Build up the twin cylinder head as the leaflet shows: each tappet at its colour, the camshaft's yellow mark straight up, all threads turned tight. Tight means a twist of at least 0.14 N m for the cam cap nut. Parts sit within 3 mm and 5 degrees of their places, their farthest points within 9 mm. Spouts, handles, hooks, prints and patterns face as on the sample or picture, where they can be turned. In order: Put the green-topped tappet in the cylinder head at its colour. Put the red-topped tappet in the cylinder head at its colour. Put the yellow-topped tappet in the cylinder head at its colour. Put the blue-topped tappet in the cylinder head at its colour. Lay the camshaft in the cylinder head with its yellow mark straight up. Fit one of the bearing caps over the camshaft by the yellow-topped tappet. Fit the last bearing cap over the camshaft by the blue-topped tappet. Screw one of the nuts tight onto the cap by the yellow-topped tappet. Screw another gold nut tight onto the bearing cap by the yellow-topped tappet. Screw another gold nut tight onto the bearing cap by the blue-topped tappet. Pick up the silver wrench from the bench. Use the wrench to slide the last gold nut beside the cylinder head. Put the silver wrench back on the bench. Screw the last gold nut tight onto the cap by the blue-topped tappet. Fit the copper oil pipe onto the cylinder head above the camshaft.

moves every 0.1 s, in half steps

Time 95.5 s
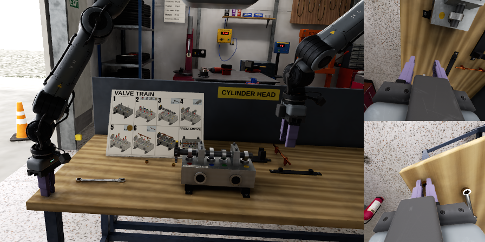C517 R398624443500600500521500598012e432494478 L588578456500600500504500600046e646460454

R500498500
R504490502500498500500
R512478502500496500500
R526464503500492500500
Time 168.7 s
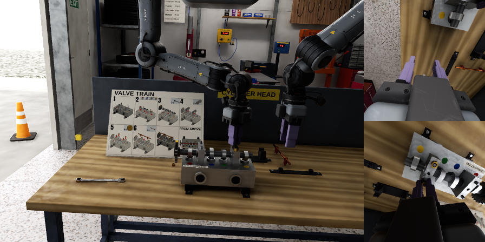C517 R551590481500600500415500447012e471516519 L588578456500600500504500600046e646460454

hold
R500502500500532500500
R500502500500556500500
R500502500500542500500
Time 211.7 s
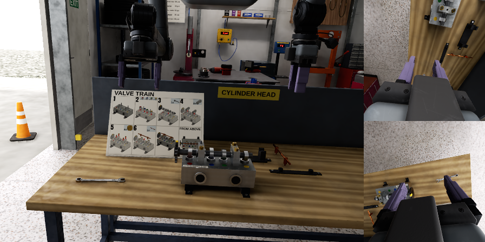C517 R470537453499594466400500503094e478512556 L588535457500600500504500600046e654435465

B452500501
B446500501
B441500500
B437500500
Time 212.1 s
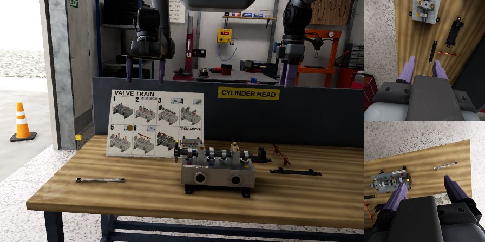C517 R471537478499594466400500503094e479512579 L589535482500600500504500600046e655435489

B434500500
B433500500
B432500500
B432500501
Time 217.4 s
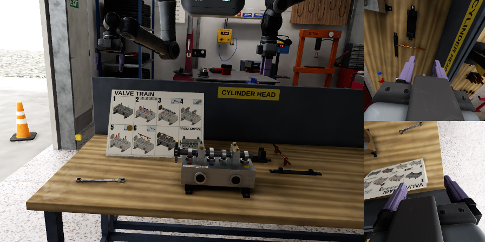C517 R422537548499594466400500503094e482516624 L592535550500600500504500600046e658435561

B556500500
B560500500
B563500499
B567499499
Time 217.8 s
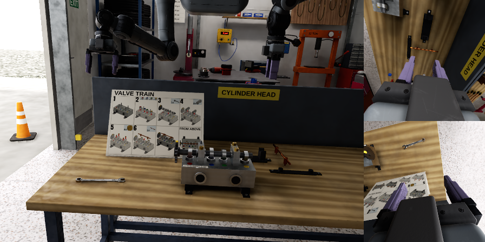C517 R420537522499594466400500503094e481516597 L591535524500600500504500600046e657435534

B568499500
B569500500
B568500499
R500500498 B567500499
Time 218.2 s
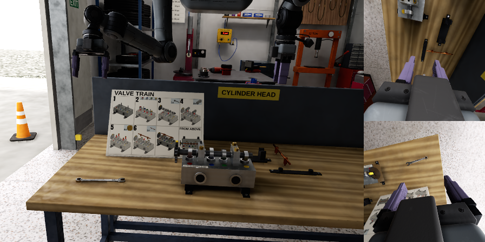C517 R419537491499594466400500504094e480516567 L589535493500600500504500600046e655435503

B565500500
B561500500
B557500499
B552500499
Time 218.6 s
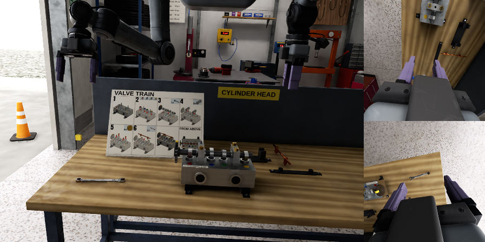C517 R417537463498594466400500504094e479516539 L588535465500600500504500600046e654435475

B546500500
B539500500
B532500500
B524500500
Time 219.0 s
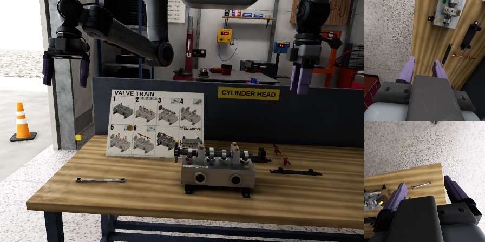C517 R417537445498594466400500504094e478516521 L587535447500600500504500600046e653435457

B516500500
B508500500
hold
hold
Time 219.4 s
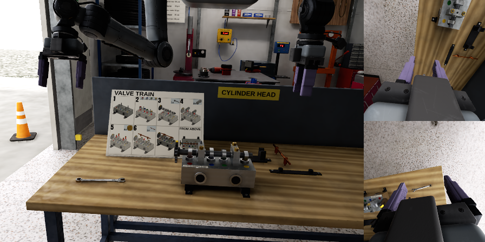C517 R416537441498594466400500504094e478516516 L587535442500600500504500600046e653435453

hold
hold
hold
hold
L494502502500500502500
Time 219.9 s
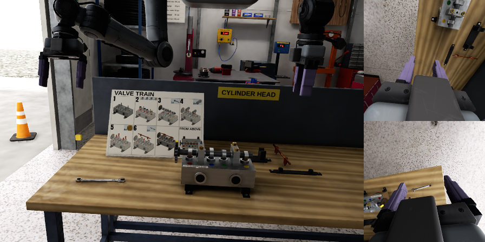C517 R416537441498594466400500504094e478516516 L587535443499600500504500600046e653435453

L486508503500498504500
L478512505502498508500
L468514507503498512500
L460518510503496514500
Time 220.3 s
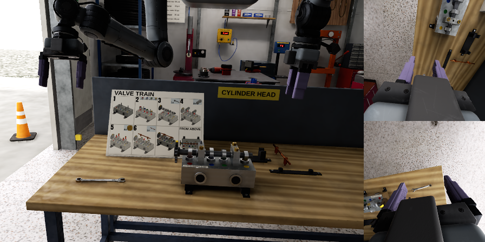C517 R417537441498594466400500504094e478516516 L581538444492600502503499600046e652438453

L450522512505494518500
L442522512505494522500
L439524515505492524500
L433524515505490526500
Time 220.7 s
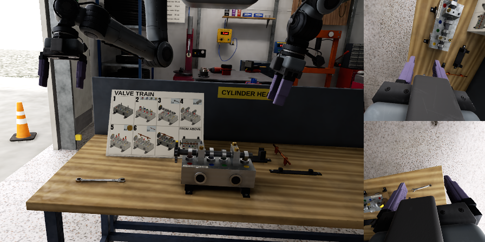C517 R417537441498594466400500504094e478516516 L568543447476597505498495600046e651444453

L426522513503488528500
L422522513503486530500e499552516
L420520513505482532500e499556520
L420518509505480532500e497554520
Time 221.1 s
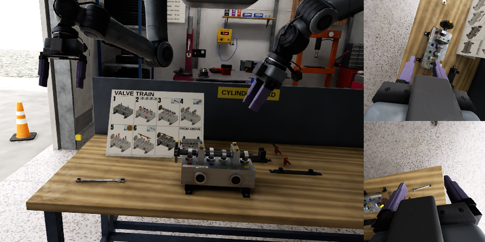C517 R416537441498594466400500504094e478515516 L550548450454589504487489599046e651455456

L420516505503478532500e497556522
L424514501503474534500e497558528
L430512497503470534500e497558534
L437510489503468532500e498560540
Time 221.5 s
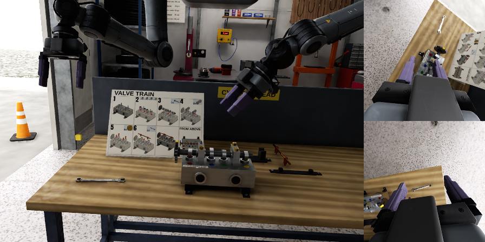C517 R416537441498594466400500504094e478516516 L534551450434575495471481594046e649467461

L447512486503466530500e498560544
L461514482501462530500e498558550
L475516477501458526500e498556556
L489520478501456524500e497554560
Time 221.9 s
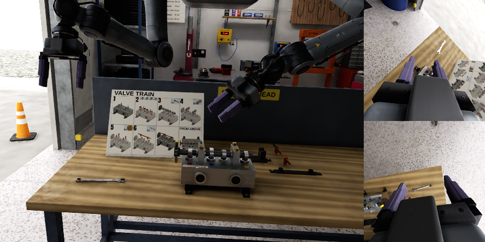C517 R416537441498594466400500504094e478516516 L526554445424561475450471582046e648480471

L495520488499460522500e495552564
L491514512499470518500e491552568
L483508535497478514500e489550571
L482504545495482512500e485548575
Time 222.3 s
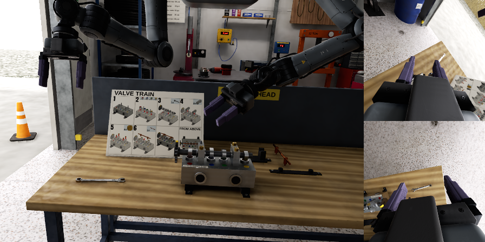C517 R416537441499594466400500504094e478515516 L524557449424550458438465570046e647491486

L488504545494482510500e485542579
L498506542496480506500e485536581
L506508542496478502500e486530583
L516510539496476500500e486522583
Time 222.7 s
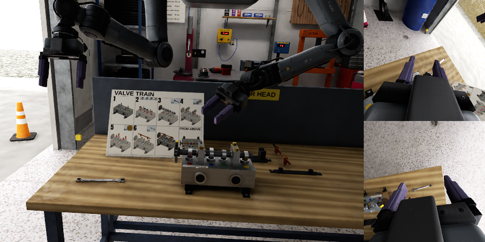C517 R416537441498594466400500504094e478516516 L524558459430546445429465561046e643499503

L522512539498476498500e486516585
L530516541500476494500e486510585
L536518543502476490500e486506583
L540518544501478488500e487500581
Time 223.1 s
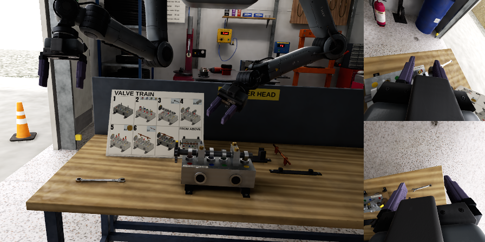C517 R416537441499594466400500504094e478516516 L531562468444550434417469547046e640501522

L544518546501478488500e487496577
L546518546503478486500e487490573
L548518548505480484500e487488569
L548518548505482482500e487484567
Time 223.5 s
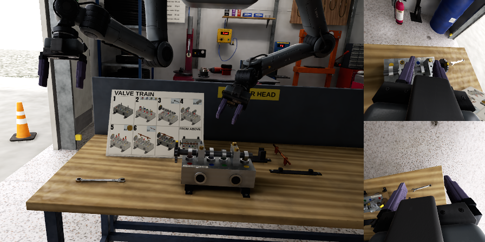C517 R416537441499594466400500504094e478516516 L542566478460557428408478533046e638499538

L548516548505484482500e489482561
L548514548505486482500e490482554
L546512546505488484500e490482550
L540508542505490484500e492482544
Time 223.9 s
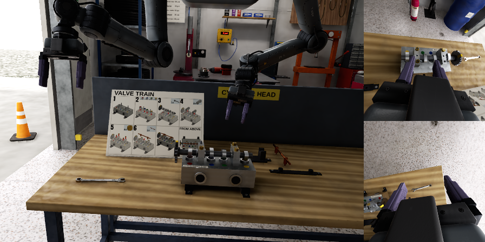C517 R416537441499594466400500504094e478516516 L551569488474564428404488524046e636495550

L536506539505490486500e492482538
L534506535505492488500e491484532
L527504531505494488500
L523502525504494490500
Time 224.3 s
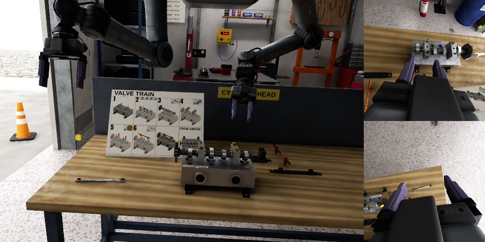C517 R417537441499594466400500504094e478516516 L559570496486569429401498517046e635492557

L517502519504496494500
L511502512502498496500
L506500504
hold
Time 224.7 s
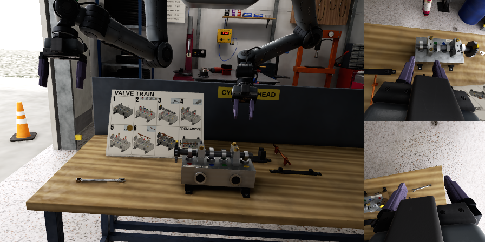C517 R416537441498594466400500504094e478516516 L561570499489570430401500515046e634490559

hold
L496508502500500500534
L488518505
L480532507496500500500
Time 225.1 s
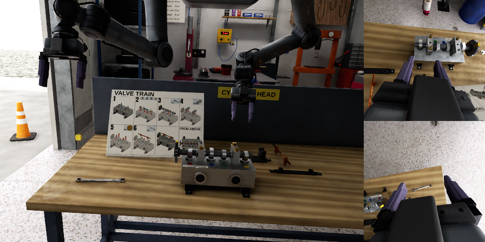C517 R417537441498594466400500504094e478516516 L559573499489570430401500515058e633491559

L472546509494500500500
L467558513494500502500
L463564516494500502500
L463566516494500500500
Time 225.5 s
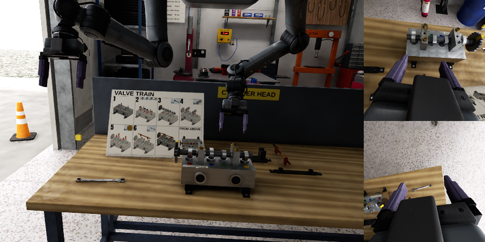C517 R417537441498594466400500504094e478516516 L552586502489566426401500515080e622497560

L463566514494500500500
L468566511496500502500
L476564507496500502500
L486564503
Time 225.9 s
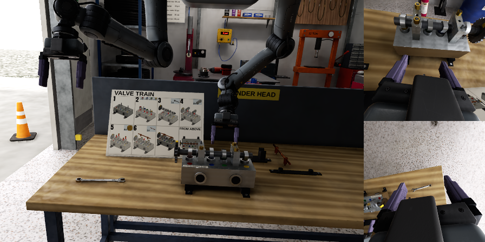C517 R417537441498594466400500504094e478516516 L545601504488563423401500515080e606502558

L490562500
L494558500
L496552500
L498544500
